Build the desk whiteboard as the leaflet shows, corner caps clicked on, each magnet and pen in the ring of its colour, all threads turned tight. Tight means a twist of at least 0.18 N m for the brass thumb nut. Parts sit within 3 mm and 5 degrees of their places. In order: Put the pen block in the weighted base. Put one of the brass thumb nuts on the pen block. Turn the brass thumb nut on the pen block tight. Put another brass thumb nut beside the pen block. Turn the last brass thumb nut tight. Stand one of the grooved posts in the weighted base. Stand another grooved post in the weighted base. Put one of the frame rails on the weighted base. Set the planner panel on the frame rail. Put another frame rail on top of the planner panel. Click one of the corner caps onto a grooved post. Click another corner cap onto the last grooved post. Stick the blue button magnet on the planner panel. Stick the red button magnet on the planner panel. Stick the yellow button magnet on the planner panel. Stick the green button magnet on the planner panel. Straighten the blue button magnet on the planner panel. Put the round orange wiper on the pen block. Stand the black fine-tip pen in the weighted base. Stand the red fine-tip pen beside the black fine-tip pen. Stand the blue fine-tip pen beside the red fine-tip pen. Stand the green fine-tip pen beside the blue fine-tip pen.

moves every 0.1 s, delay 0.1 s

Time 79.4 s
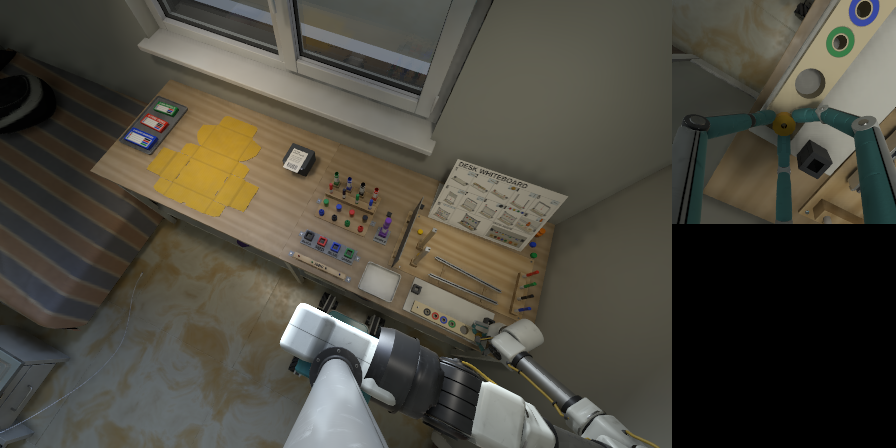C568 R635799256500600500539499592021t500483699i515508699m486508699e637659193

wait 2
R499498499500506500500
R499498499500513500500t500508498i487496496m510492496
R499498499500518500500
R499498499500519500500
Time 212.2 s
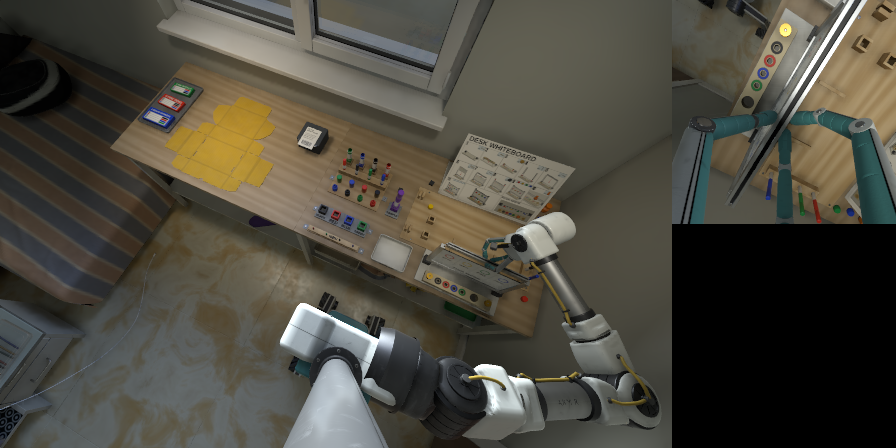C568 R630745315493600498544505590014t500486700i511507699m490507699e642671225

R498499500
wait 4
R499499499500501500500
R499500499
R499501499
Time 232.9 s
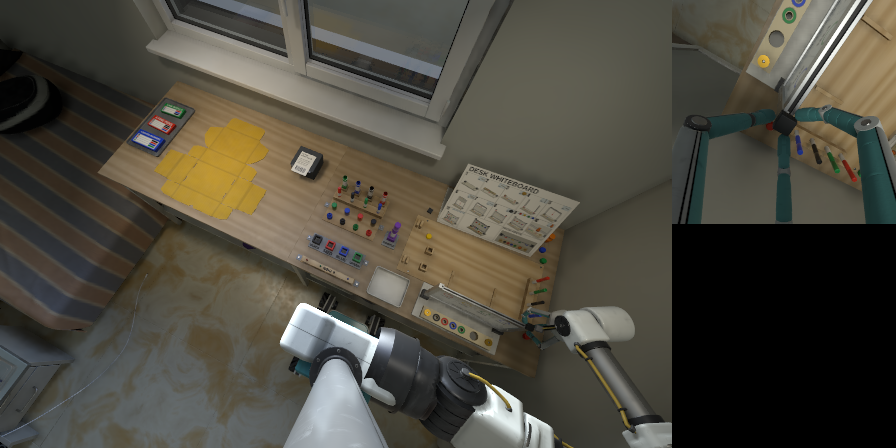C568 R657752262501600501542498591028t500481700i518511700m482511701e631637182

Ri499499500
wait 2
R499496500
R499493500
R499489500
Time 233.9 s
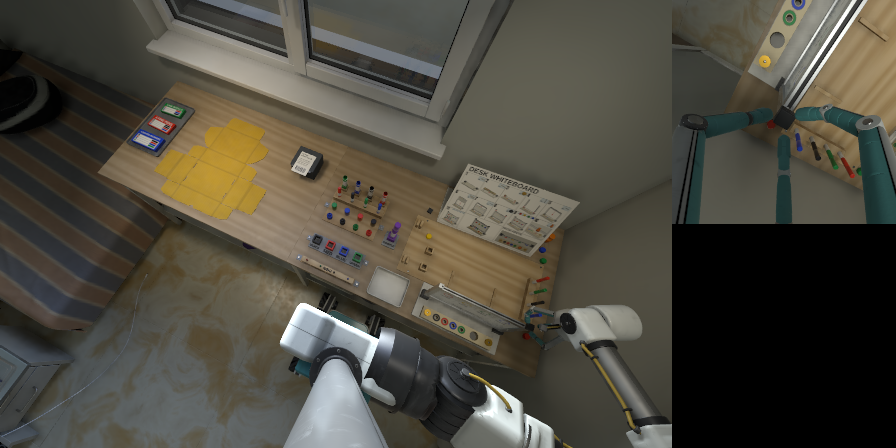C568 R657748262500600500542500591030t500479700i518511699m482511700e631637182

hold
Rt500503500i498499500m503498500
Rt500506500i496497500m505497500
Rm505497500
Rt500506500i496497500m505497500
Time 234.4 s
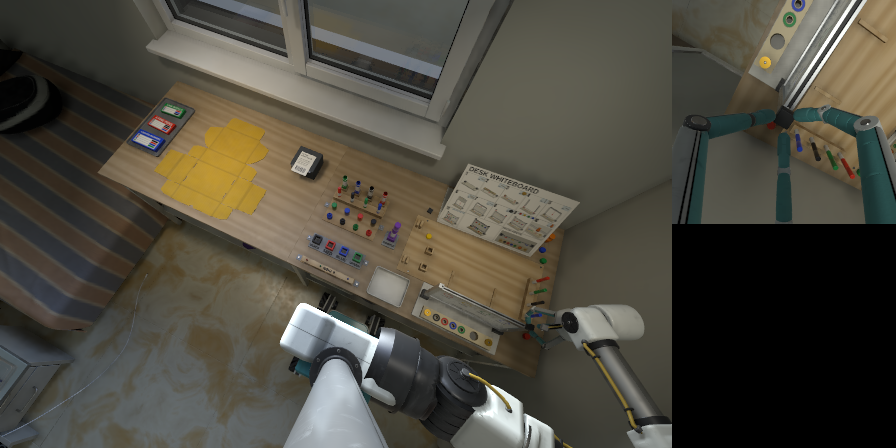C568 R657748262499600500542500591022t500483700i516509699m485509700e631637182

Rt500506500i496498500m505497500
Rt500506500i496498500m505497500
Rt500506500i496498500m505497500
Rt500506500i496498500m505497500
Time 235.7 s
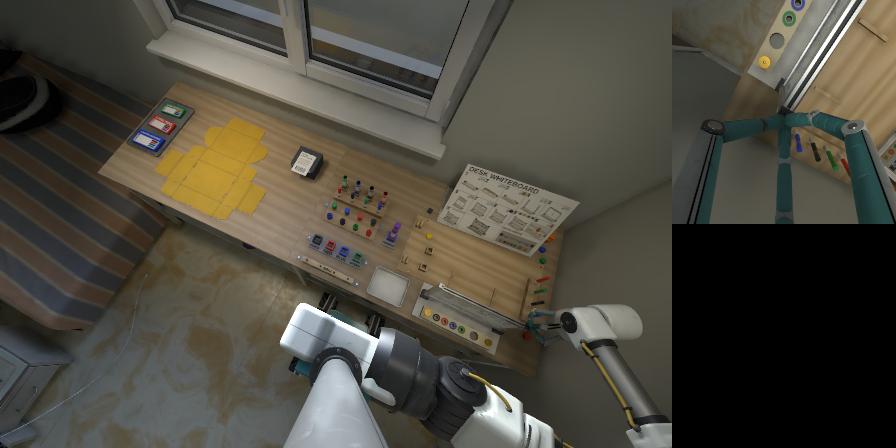C568 R657749262500600500542500591000t500496699i506504699m496503700e631637183

R498514499t500513495i485491494m516490493
R498516499
Ri486492494
hold
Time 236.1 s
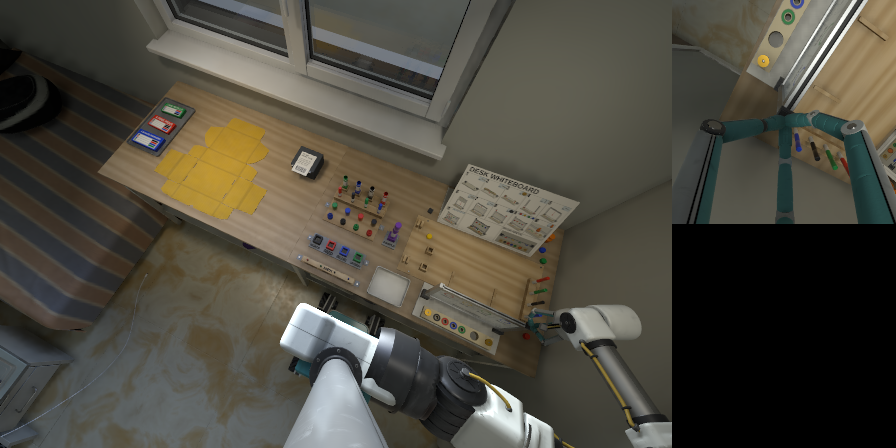C568 R659749263501600501542499591000t500497699i505503699m496504699e633638183

hold
R497509498t500509497i489493495m513491495
R497504498t500498499i499499498m501498498
R497498499t500485501i511506501m488505501
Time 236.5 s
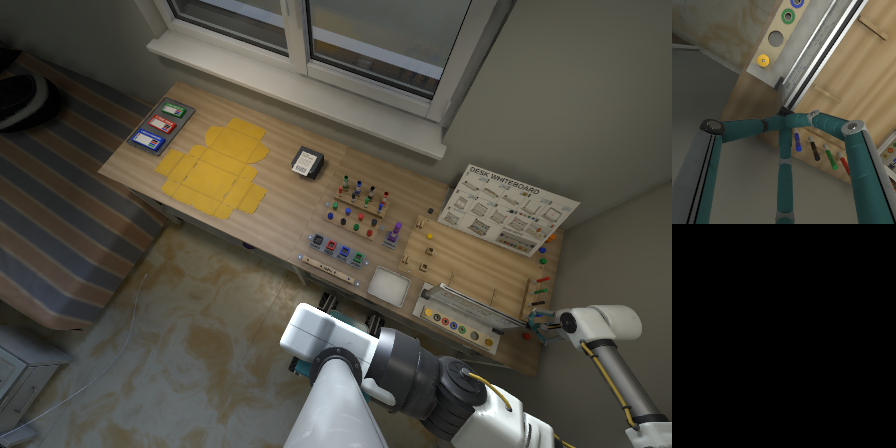C568 R659749263501600501542499591000t500497699i505503699m496504699e634638183

R498492500t500481501i515509501m483508501
R498484502500497500500t500482502m484509502
R496479505500492500500
R490480518500482500500t500498500i502501500m498501500
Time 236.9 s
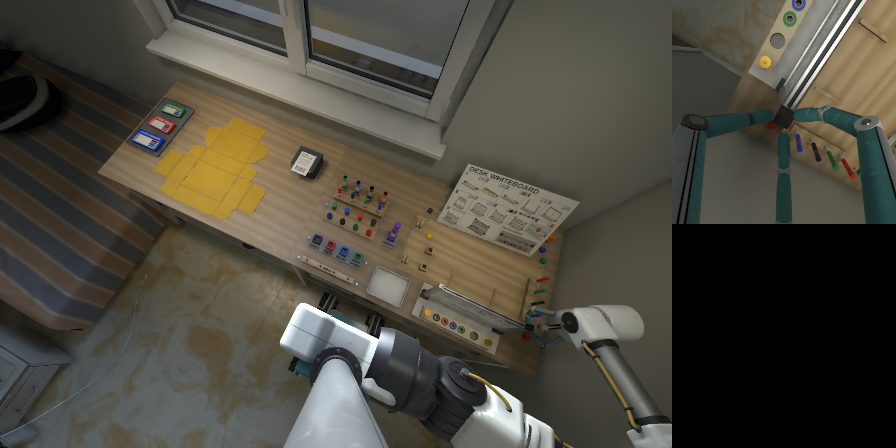C568 R657748262499600500542500591030t500478700i519511699m482510700e631637182

R485484533500471500500
R479490552500461500500
R475494565500456499500
R471497573500453499500
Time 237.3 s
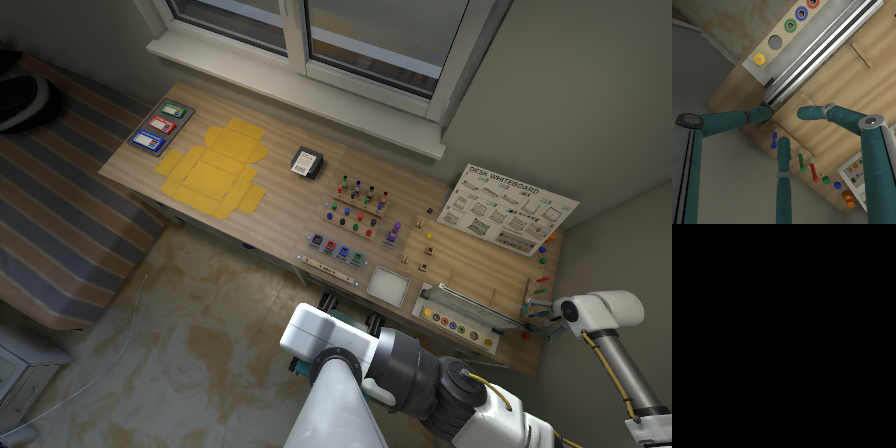C568 R653742272499600500514500599035t500476700i520512699m479512700e634641186

R469498577500453500500
R469499577500453500500e516552567
R470499578500453500500
R470499577501453499500
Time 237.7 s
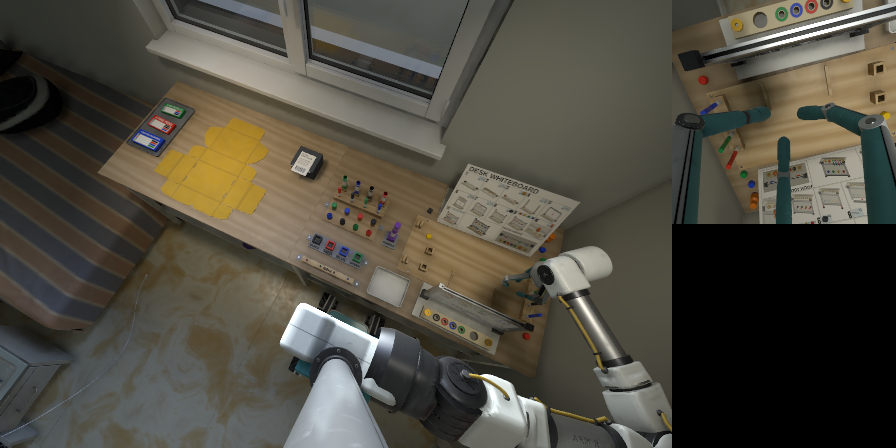C568 R644742297499600500459500591035t500476700i520512699m479512700e641660206

R469499576501452499500
R468501574501452499500
R469502571500453500500
R472503562500459500500
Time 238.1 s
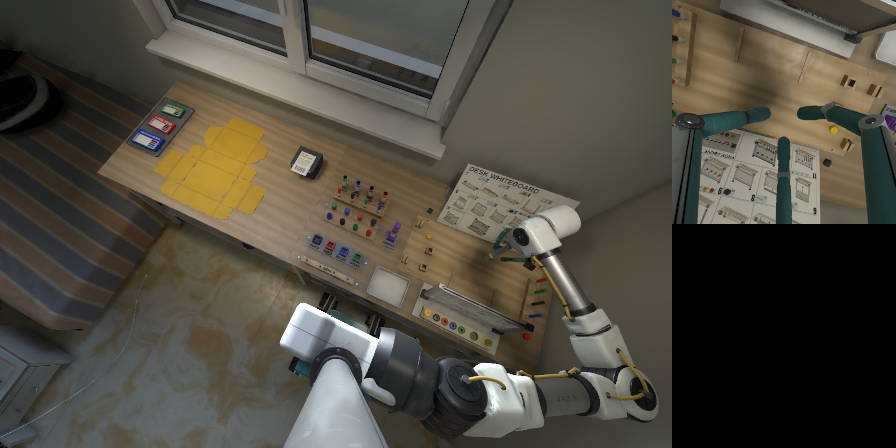C568 R634742323500600500417500555035t500476700i520512699m479512700e642673232

R477503549500467500500
R485501529501480499500
hold
hold
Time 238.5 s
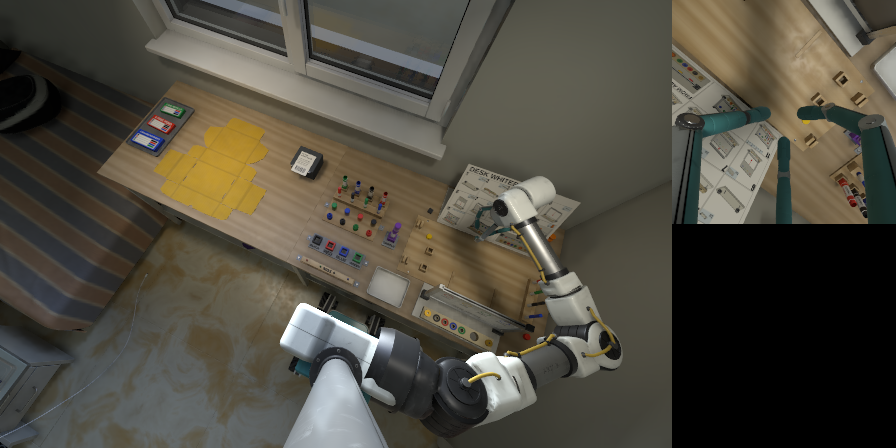C569 R627743341499600499401500516035t500476700i520512699m479512700e638678250

R499499499
hold
hold
R498502500
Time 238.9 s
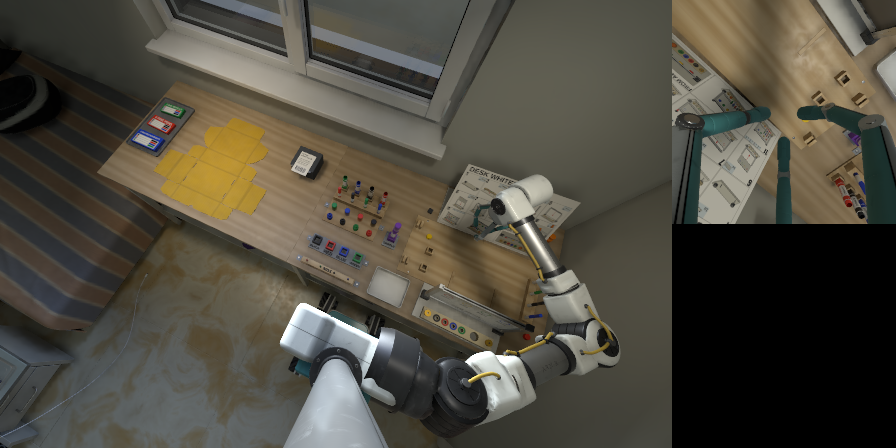C569 R627743342500600500401500515035t500476700i520512699m479512700e638678251

R498508499e499512499
R498516499e498523499
R499523499e498532499
R499529500e497536499
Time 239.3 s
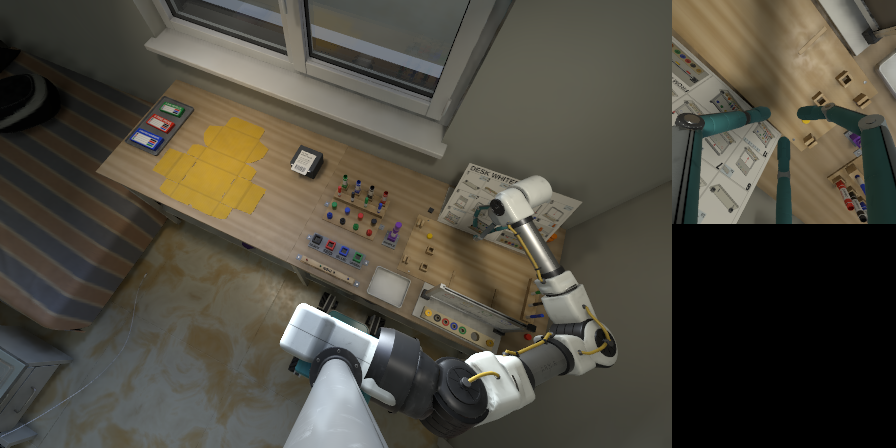C569 R626744342500600500401500515035t500476700i520512699m479512700e638680251

R499530500e498535499
R498529500e498534499
R499525499e499531499
R499524499e499530499
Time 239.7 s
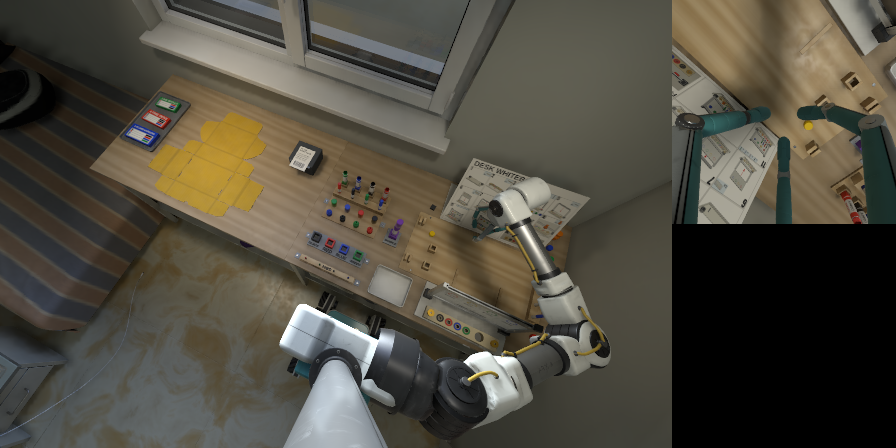C569 R626745341500600500401500515035t500476700i520512699m479512700e637681250

R499523499e500528500
R498524500e500529500
R498524500e500529500
R498525500e500529500
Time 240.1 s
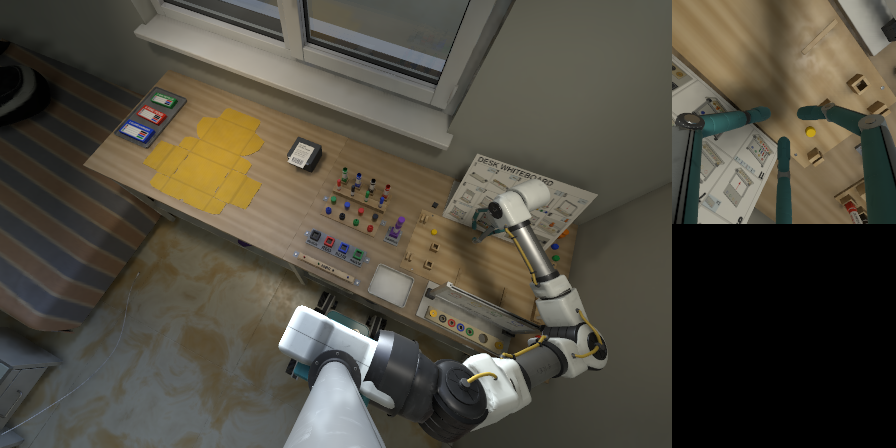C569 R626745340500600500401500515035t500476700i520512699m479512700e636682249

R499524499e500529500
R498524499e500529500
R499523499e501529500
R499524500e501530500
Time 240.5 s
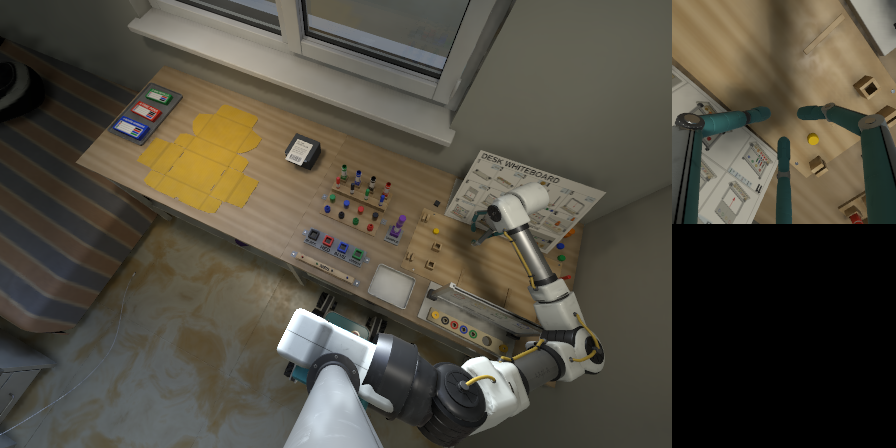C569 R624746338500600500401500515035t500476700i520512699m479512700e635684247

R499522499e501530501
R499518500e502529501
Re501521501
hold
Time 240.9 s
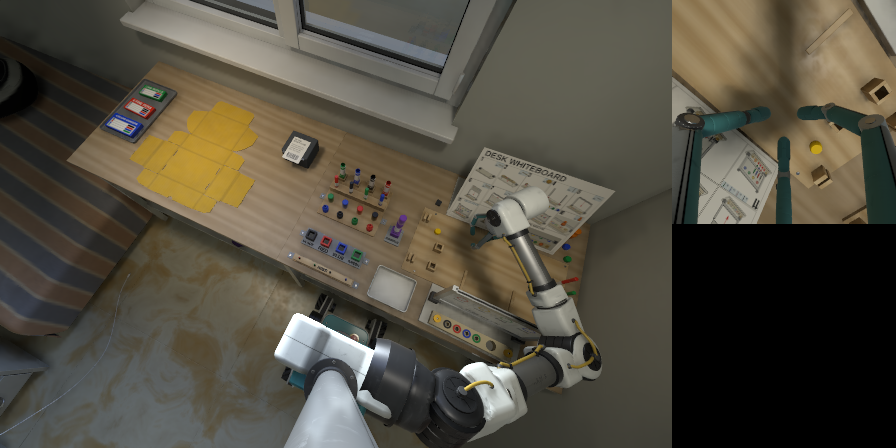C569 R623744334500600500401500515035t500476700i520512699m479512700e633685244

hold
R498499499
hold
hold
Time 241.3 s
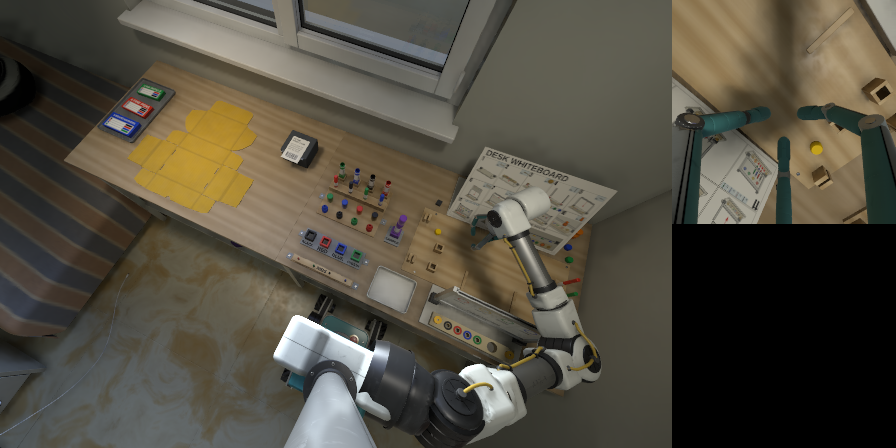C569 R623743333500600500401500515035t500476700i520512699m479512700e633686243

R489496506500494500500
R477491514500486500500
R462486528500475500500e494492533
R452484539500466500500e490487546
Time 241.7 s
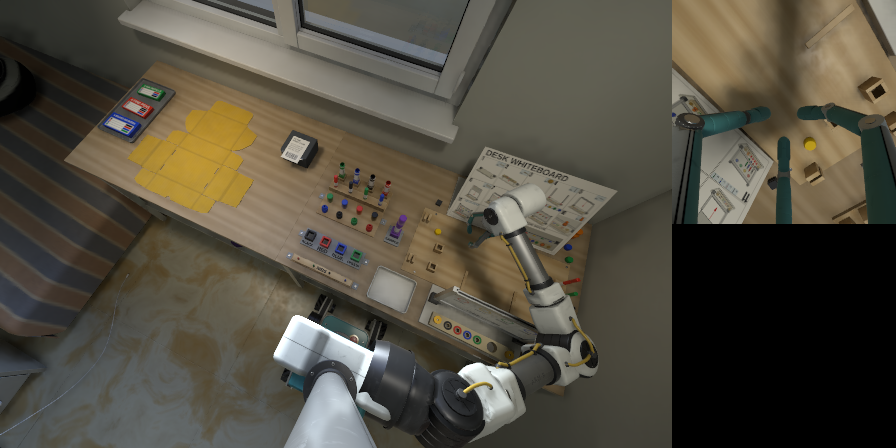C568 R618742336500600500400500505035t500476700i520512699m479512700e632686246

R446483549500458500500e485482556
R446484556500454500500e480478561
R452487560500453500500e475478563
R461490562501455500500
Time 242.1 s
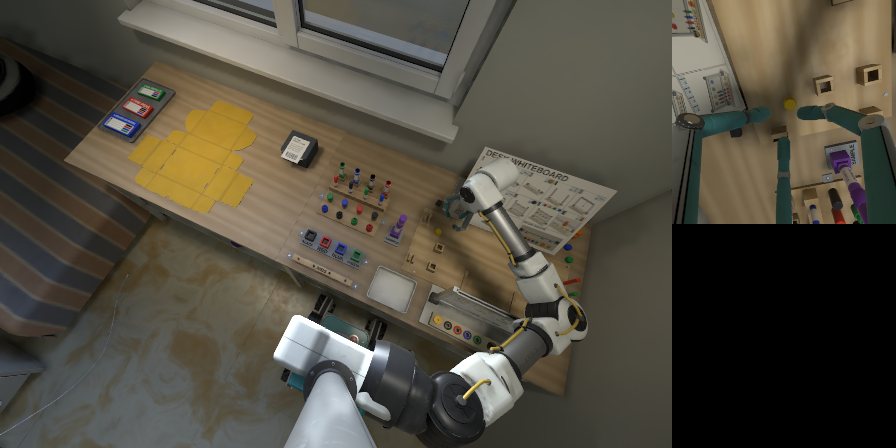C569 R599736356500600499412500452035t500476700i520512699m479512700e626679269

R478496558501462500500
R495501552501470500500
R515510544501479500500
R528516536501485500500
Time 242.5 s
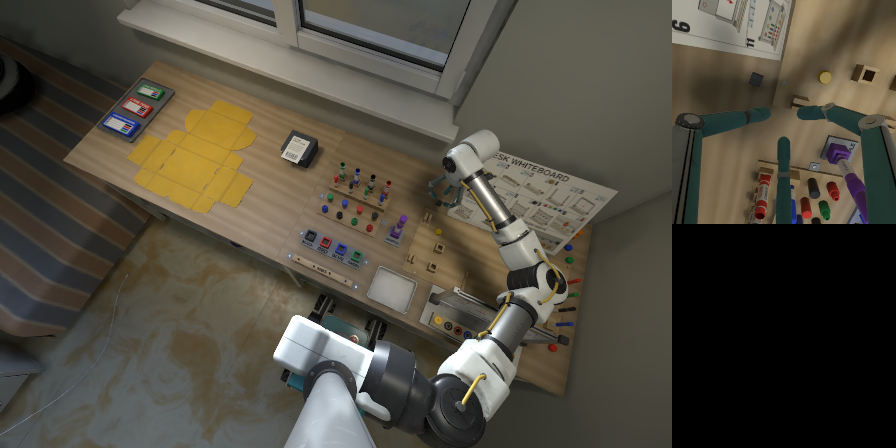C569 R595736372500600499436499424035t500476700i520512699m479512700e618675282

R528521525501491500500
R520523514
R509527505
R503530501
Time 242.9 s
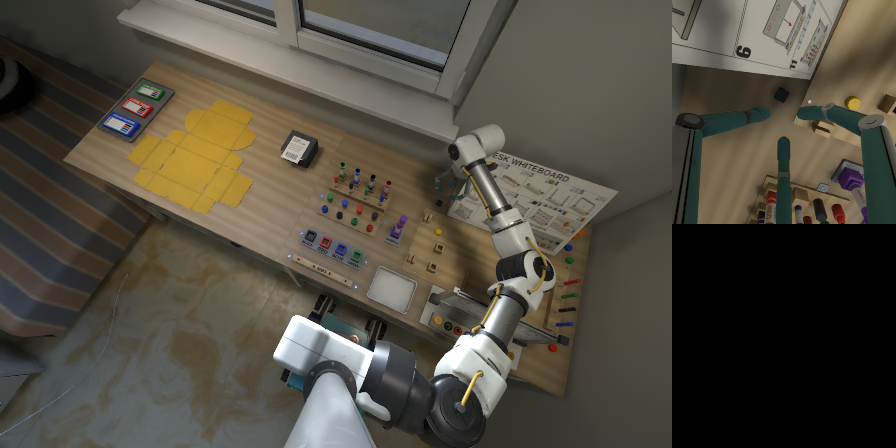C569 R604743380499600499444499417035t500476700i520512699m479512700e612674289

R499533500
R499533500
R498531499
R499526499
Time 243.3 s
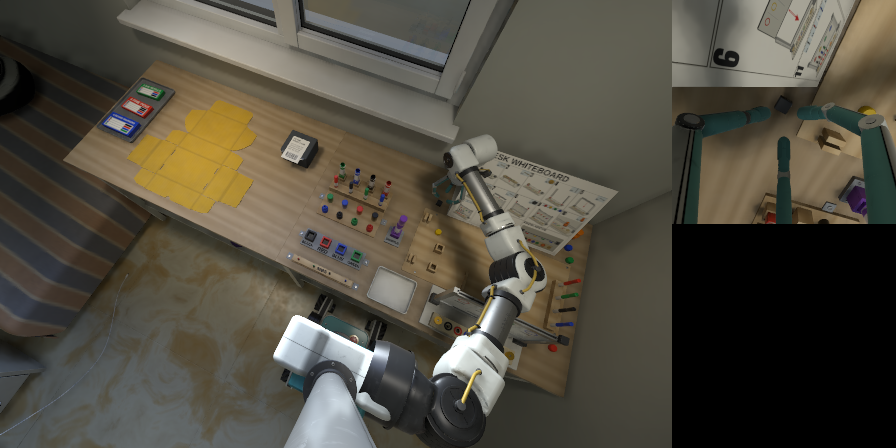C569 R604754381499600500444499417035t500476700i520512699m479512700e610679289

R499518499
R499510499
R498505499
R498503499
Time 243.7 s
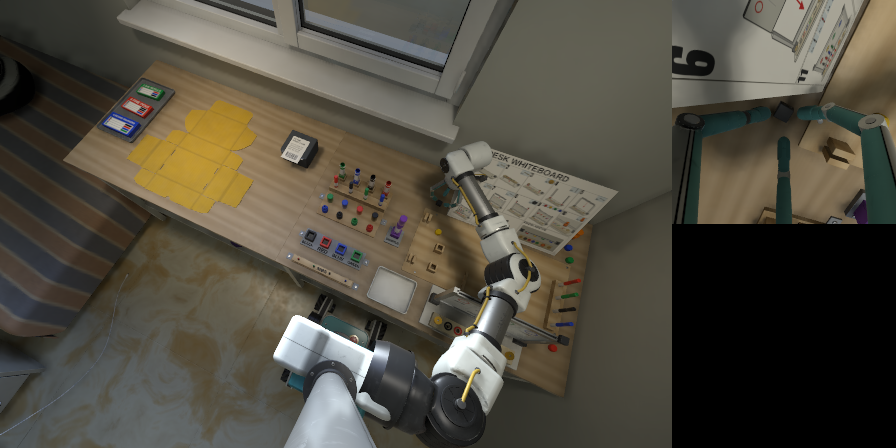C569 R604761381500600500444500417035t500476700i520512699m479512700e609682289

hold
hold
hold
R499501499
R500504500
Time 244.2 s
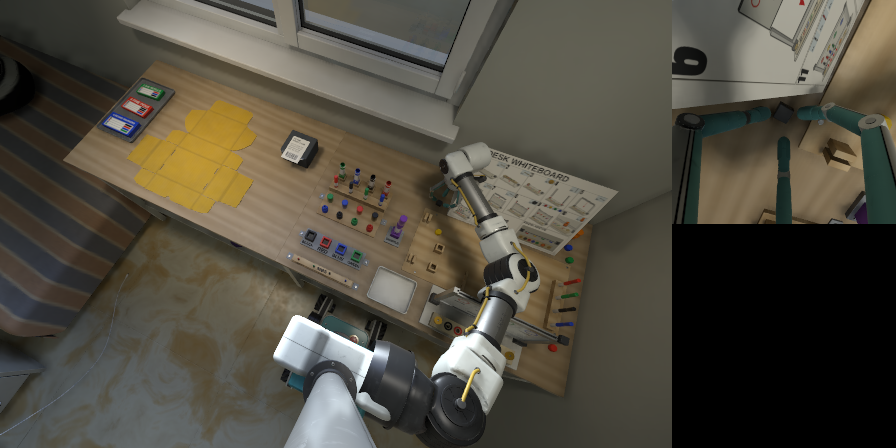C569 R604762381500600500444500417035t500476700i520512699m479512700e609683289

R500508500
R499510500
R499513499
R499513499
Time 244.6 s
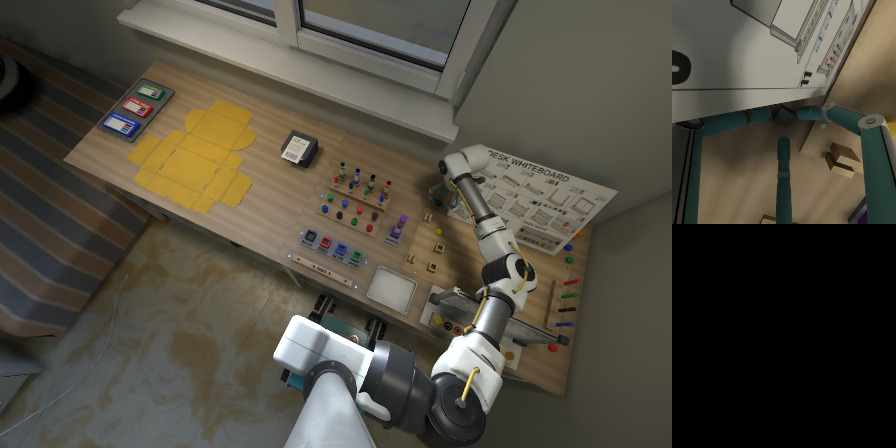C569 R604765381499600500444499417035t500476700i520512699m479512700e608684289

R499511499
R499507500
hold
R499501499
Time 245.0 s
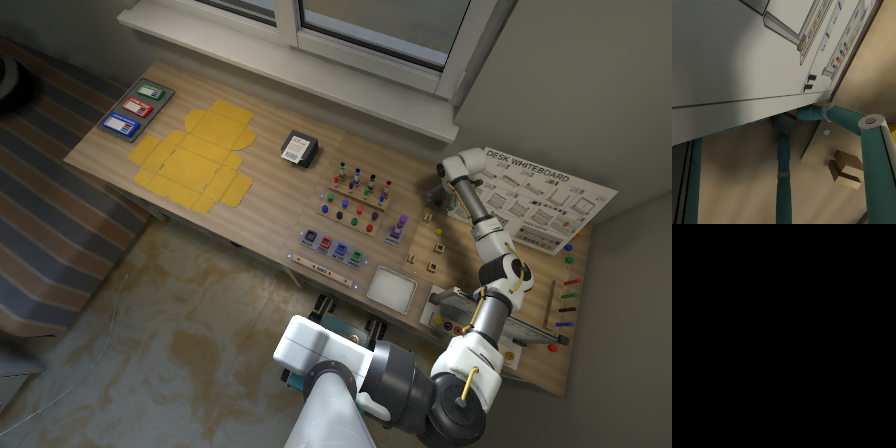C569 R605769381499600500444500417035t500476700i520512699m479512700e607686289

hold
hold
hold
Rt500508500i493496500m507496500
hold
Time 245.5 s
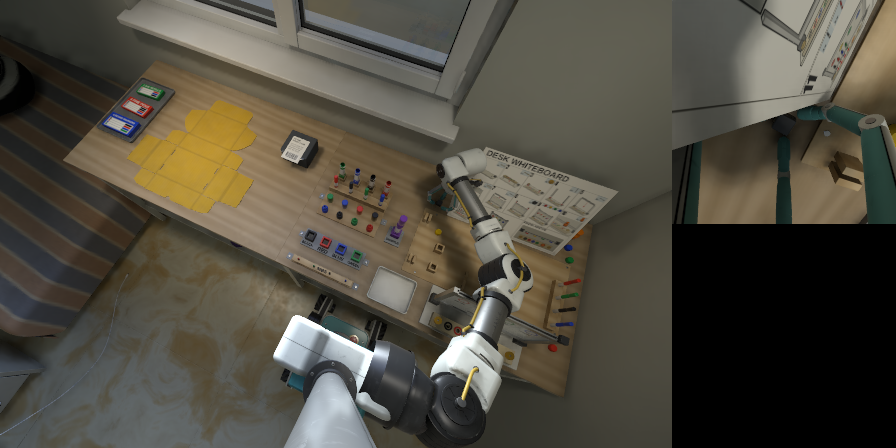C569 R605769381500600500444500417035t500476700i520512699m480512700e606686289

Rt500507500
Ri497498500m504498500
Rt500503499i495497499m506498499
Rt500504499i492496499m508497498
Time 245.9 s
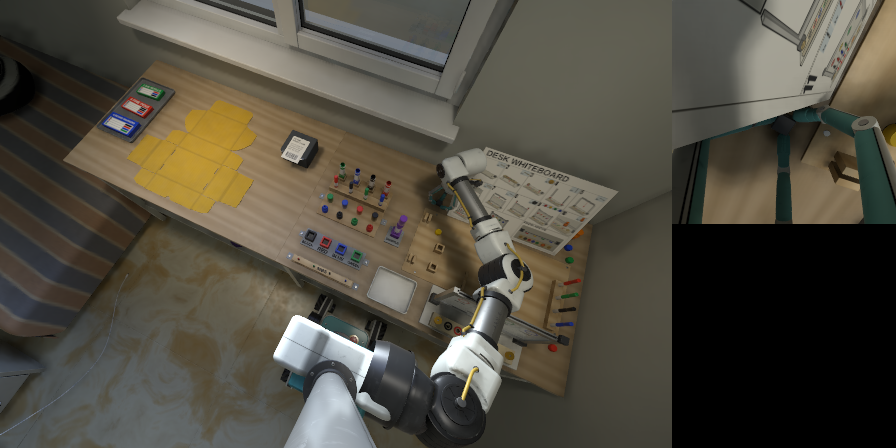C569 R605769381500600500444500417022t500483700i516509700m484509700e606686289

Rt500505499i490496498m509496497
Rt500505499i489496497m510496496
Ri487495496m512495496
Rm512495496
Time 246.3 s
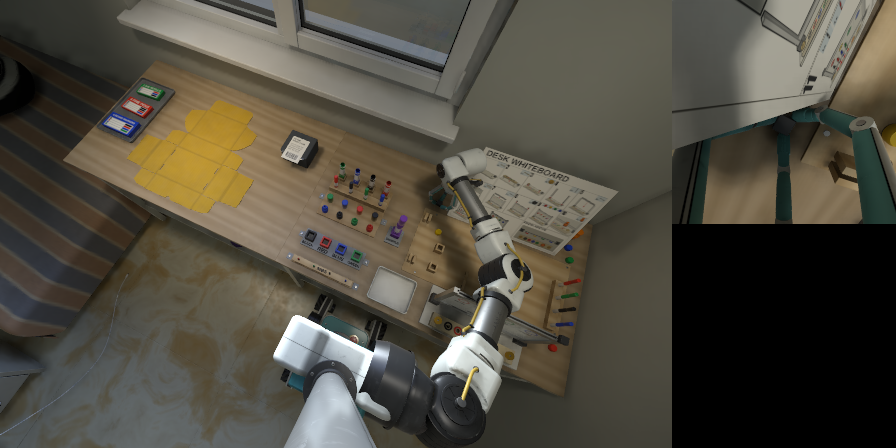C569 R605769381500600500444500417020t500485700i515508701m485508700e606686289

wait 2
R499489499
R499479499
R499469499
R499465499
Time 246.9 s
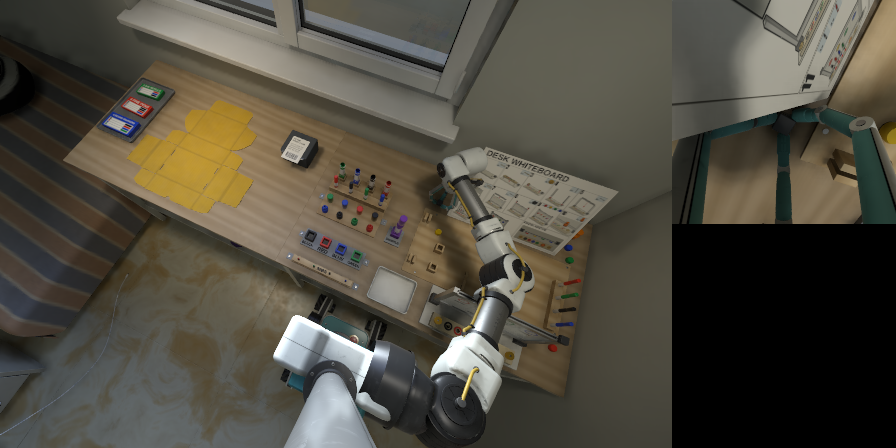C569 R605767381500600500444500417020t500485700i515508700m485508700e607685289

R499464499
R499464500
R497466499500498500500
R494468497500496500500
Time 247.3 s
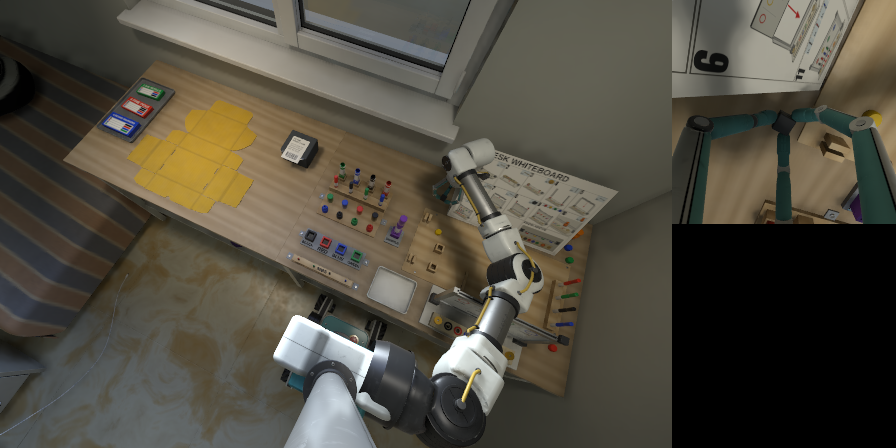C569 R605754381500600500444500417020t500485700i515508700m485508700e610680288

R484469490500494500500
R472468484500493500500
R458463476500493500500
R448459470500494500500
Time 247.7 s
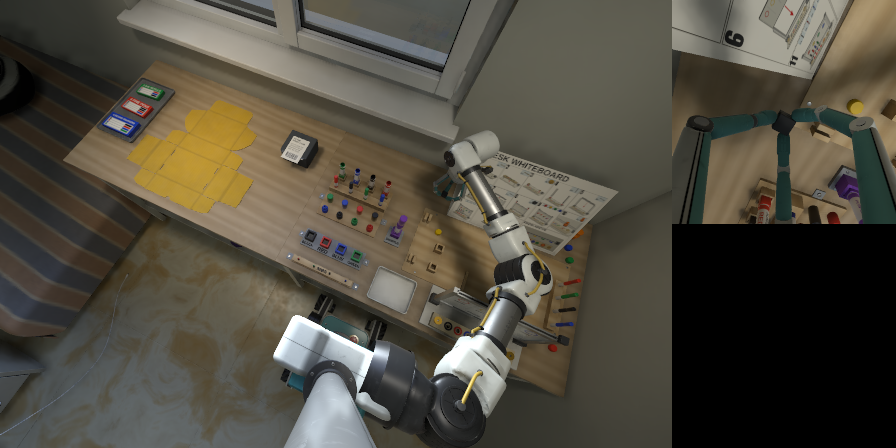C569 R600745378500600500449500414020t500485700i515508700m485508700e613678287

R442457466e510490493
R440457465499498501500e511478496
R439458464e511466499
R439459463499499501500e509459502
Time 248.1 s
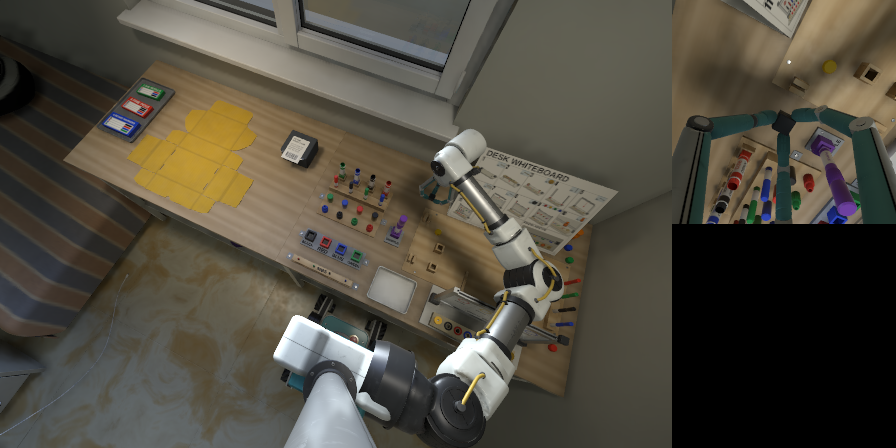C569 R582731368500600501454501411020t500485700i515508700m485508700e617674284

R440459462e505458505
R440458461e502453507
R440459460e497459509
R441458459e494462510
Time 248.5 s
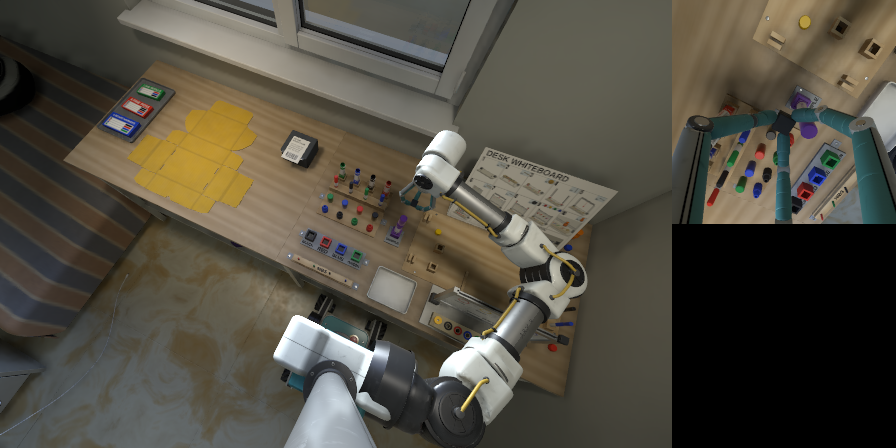C569 R562717356500600501455501411020t500485700i515508700m485508700e619660285

R443458457e491458510
R446457456e489457510
R447456455
R447456455
